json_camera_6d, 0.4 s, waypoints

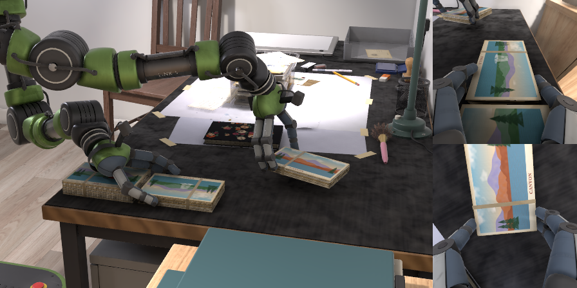R 137 22 1290, 25 95 18, -57 30 -77, 94, tips 0 -55 146, 12 56 147, -12 56 147. L -109 83 1223, 87 48 -7, -29 41 -86, 94, tips 0 56 145, 12 -52 147, -12 -58 146. Camera 544, 0 -93 -37
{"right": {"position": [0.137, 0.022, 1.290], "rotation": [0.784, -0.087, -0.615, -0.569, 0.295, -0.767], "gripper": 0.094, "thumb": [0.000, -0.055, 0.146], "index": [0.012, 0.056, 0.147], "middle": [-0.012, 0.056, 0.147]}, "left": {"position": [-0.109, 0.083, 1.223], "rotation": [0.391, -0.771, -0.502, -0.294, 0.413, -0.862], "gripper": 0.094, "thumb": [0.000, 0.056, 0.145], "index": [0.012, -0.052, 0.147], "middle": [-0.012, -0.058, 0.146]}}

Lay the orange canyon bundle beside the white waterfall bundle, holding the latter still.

{"right": {"position": [0.129, 0.035, 1.256], "rotation": [0.828, -0.110, -0.550, -0.497, 0.311, -0.810], "gripper": 0.079, "thumb": [0.000, -0.035, 0.146], "index": [0.012, 0.038, 0.147], "middle": [-0.012, 0.039, 0.148]}, "left": {"position": [-0.109, 0.083, 1.223], "rotation": [0.390, -0.772, -0.502, -0.294, 0.412, -0.862], "gripper": 0.088, "thumb": [0.000, 0.051, 0.146], "index": [0.012, -0.052, 0.147], "middle": [-0.012, -0.051, 0.147]}}
